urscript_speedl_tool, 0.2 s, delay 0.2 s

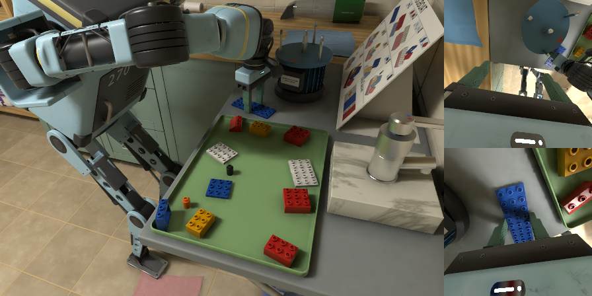R 68 461 759, -1 100 1, -64 0 -77, 47. L 168 175 956, 0 100 0, -40 0 -91, 110. Camera 475, -3 63 77, 100 5 0

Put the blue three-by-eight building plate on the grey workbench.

speedl(in_tool([0.000, 0.000, 0.000, 0.00, 0.00, 0.00]), a=5) # right
rq_move(117) # right
speedl(in_tool([0.000, 0.000, 0.000, 0.00, 0.00, 0.00]), a=5) # left
rq_move(0) # left
